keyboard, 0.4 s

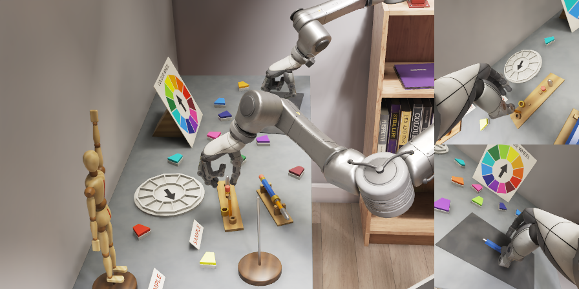R 147 964 1838, 0 100 0, -97 0 23, 15, tips 16 29 122, 18 72 124, 7 47 80, -11 43 72. L -33 909 1314, 7 100 -2, 99 -7 -14, 29, tips 15 -28 134, 26 -73 135, 6 -73 135, -11 -44 71. Base. Camera 1025, -3 52 85, 100 5 0

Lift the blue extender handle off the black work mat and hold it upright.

R> a1 f44 s5 x1 L> f52 x1
